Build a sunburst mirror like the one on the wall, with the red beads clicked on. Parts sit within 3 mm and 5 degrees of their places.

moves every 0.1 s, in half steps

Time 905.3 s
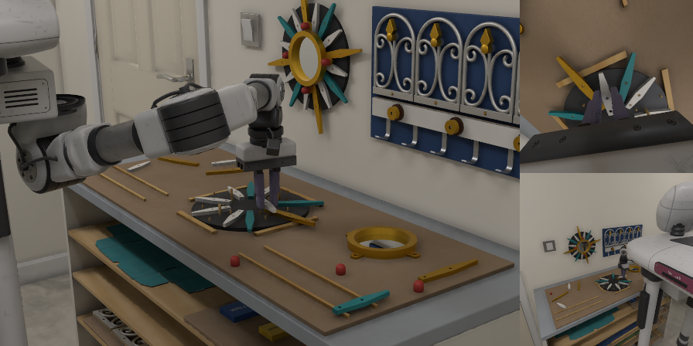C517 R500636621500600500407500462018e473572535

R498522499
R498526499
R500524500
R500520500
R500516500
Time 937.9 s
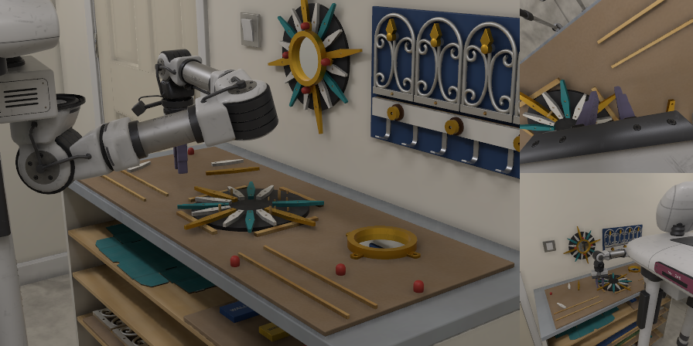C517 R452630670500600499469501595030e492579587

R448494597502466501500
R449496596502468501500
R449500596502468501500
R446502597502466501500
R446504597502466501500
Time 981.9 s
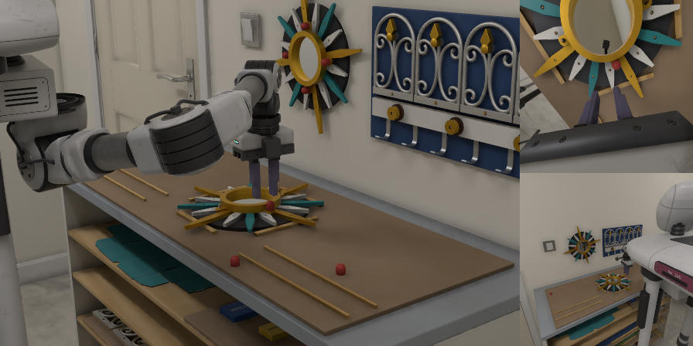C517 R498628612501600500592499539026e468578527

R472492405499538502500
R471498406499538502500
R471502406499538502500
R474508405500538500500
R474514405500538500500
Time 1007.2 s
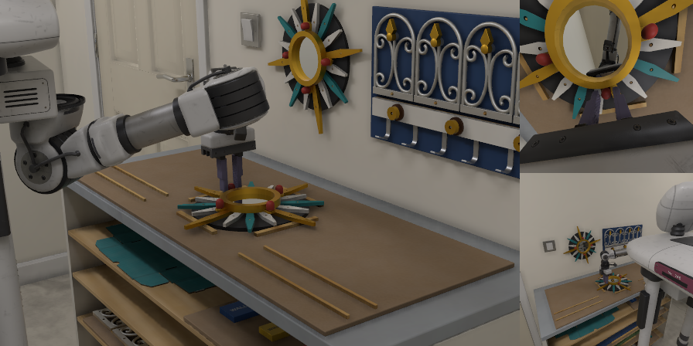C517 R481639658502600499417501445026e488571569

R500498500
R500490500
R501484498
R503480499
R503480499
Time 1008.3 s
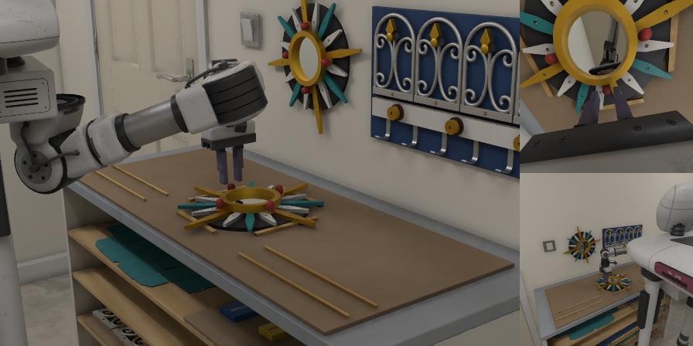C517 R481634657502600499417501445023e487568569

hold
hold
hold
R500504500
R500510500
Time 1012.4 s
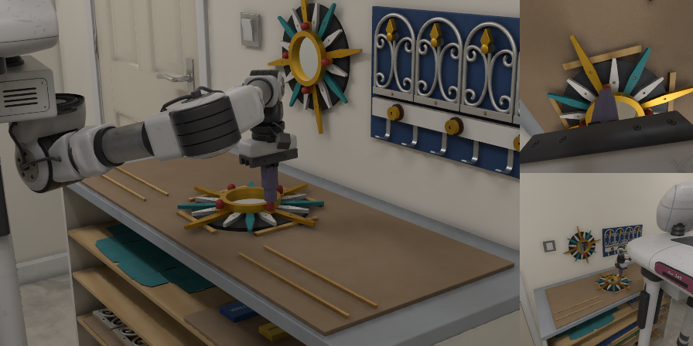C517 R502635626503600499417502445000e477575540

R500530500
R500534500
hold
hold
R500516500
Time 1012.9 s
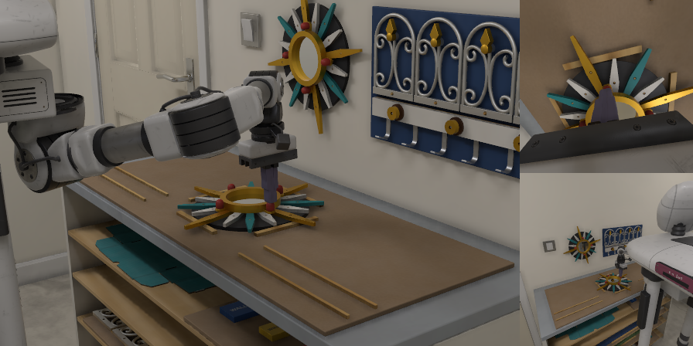C517 R502636626503600499417502445000e477575540

R500500504
R504482521
R508468545
R514472576
R517488599
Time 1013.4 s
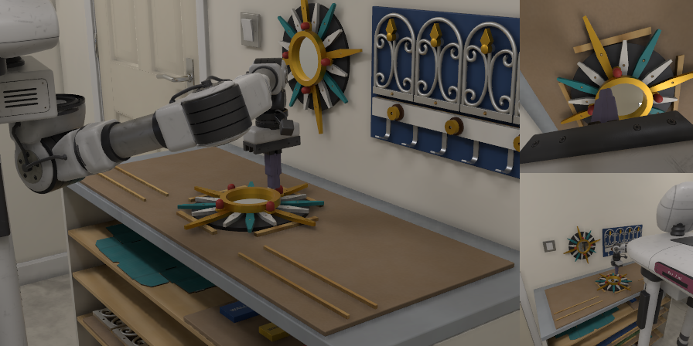C517 R504631637502600499417501445000e481572548

R517508599
R516522583
R509528548
R503526519
R501524503
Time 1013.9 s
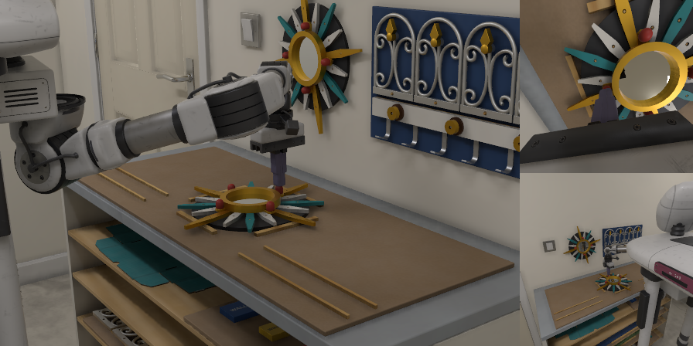C517 R507635652503600499416502445000e488574564

R500524500
R501530498e504522495
R500534500
hold
R500534500
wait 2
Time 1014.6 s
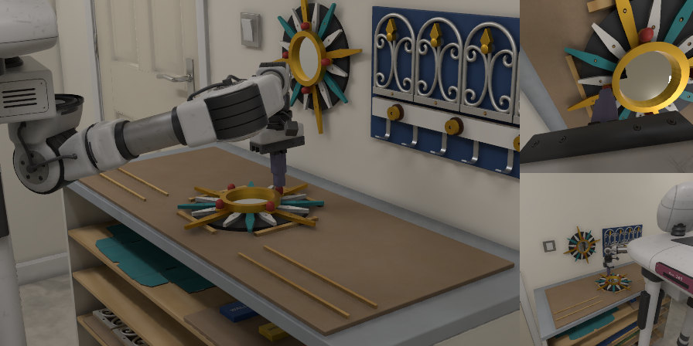C517 R507636652504600499416503445000e488575564

R500518500
R499498497501500503540
R495462491501500503540
R489422480500500500540
R480406461500500500540
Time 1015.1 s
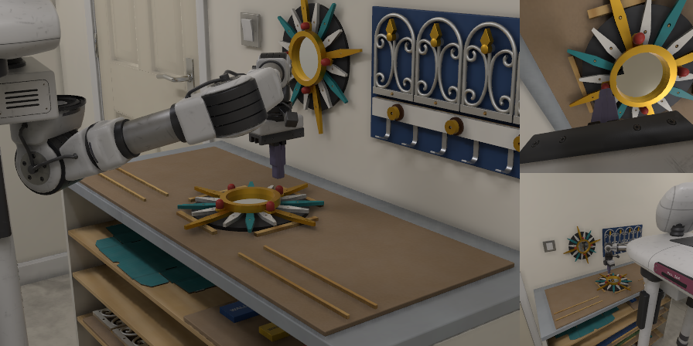C517 R506628650503600499416502445000e486571562

R470414443500500500540
R465422432500500500540
R460424428500500500540
R460428428499500502540e458480436
R463434431499500502540
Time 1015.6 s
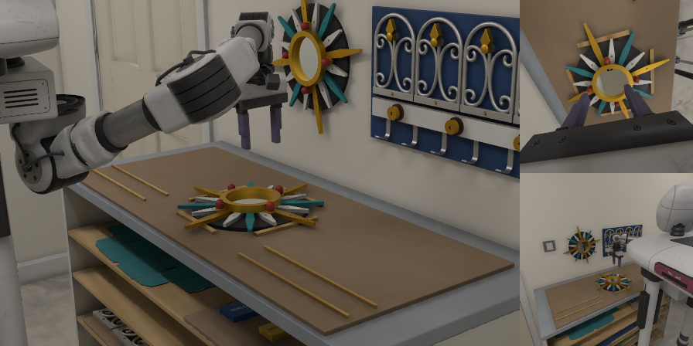C517 R497607633503600500416502445070e476562547

R474448449499500502540
R485464469
R494482489
R497494497
hold
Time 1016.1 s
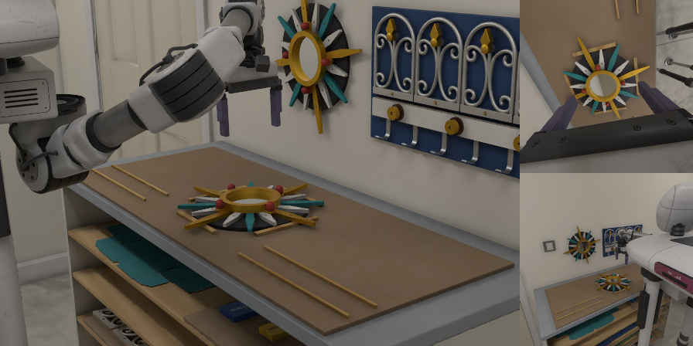C517 R493598626502600500416502445110e471559541

hold
hold
hold
hold
hold
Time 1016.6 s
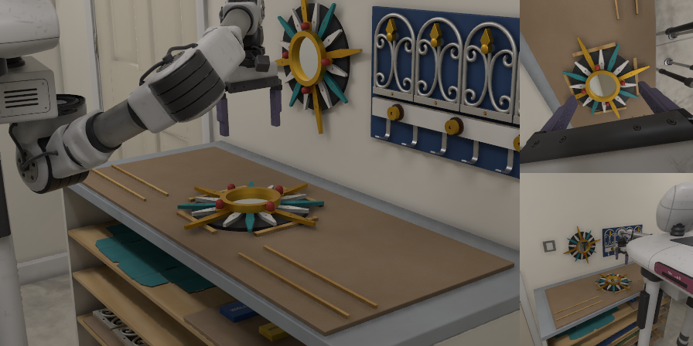C517 R493598626502600499416501445110e471559541

hold
hold
hold
hold
hold
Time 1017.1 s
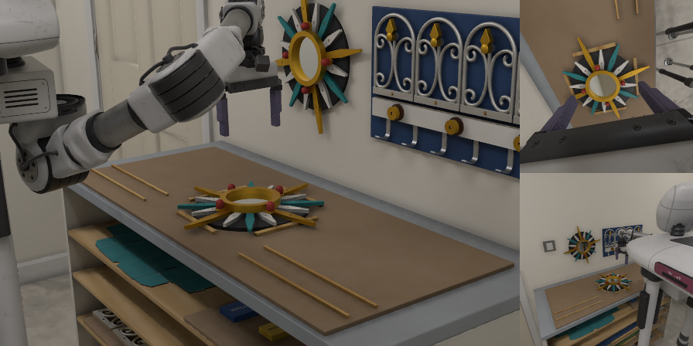C517 R493598626502600499416501445110e471559541

done
